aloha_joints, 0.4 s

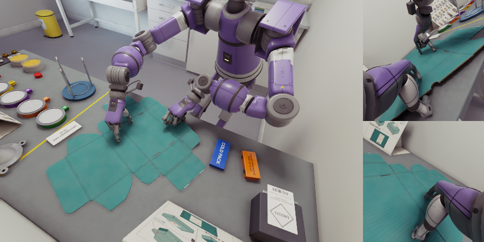R joints 92 26 -64 69 64 -53 12, 656 -65 815, -7 15 -99, 89 45 1, 63, tips 14 -8 123, 16 97 126, 6 44 74, -10 40 66. L joints 90 39 -92 125 11 -78 84, 470 37 805, 19 -4 -98, -96 18 -20, 31, tips 16 -15 108, 16 -79 109, 6 -43 74, -10 -40 66. Torso joints 377. Base. Camera 844 378 1378, -53 -42 -74, -68 73 8
[1.573, 0.673, -1.609, 2.188, 0.185, -1.368, 1.467, 0.32, 0.016, -0.015, 0.108, 0.016, -0.079, 0.109, 0.006, -0.043, 0.074, -0.010, -0.040, 0.066, 1.601, 0.457, -1.125, 1.205, 1.117, -0.923, 0.218, 0.66, 0.014, -0.008, 0.123, 0.016, 0.097, 0.126, 0.006, 0.044, 0.074, -0.010, 0.040, 0.066, 0.377, 0.000, 0.000, 0.000]

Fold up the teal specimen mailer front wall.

[1.635, 0.660, -1.550, 2.125, 0.292, -1.330, 1.401, 0.32, 0.016, -0.015, 0.108, 0.015, -0.079, 0.109, 0.006, -0.044, 0.074, -0.010, -0.040, 0.066, 1.583, 0.454, -1.131, 1.196, 1.111, -0.906, 0.219, 0.64, 0.019, -0.007, 0.123, 0.016, 0.094, 0.126, 0.006, 0.044, 0.074, -0.010, 0.040, 0.066, 0.376, 0.000, 0.000, 0.000]
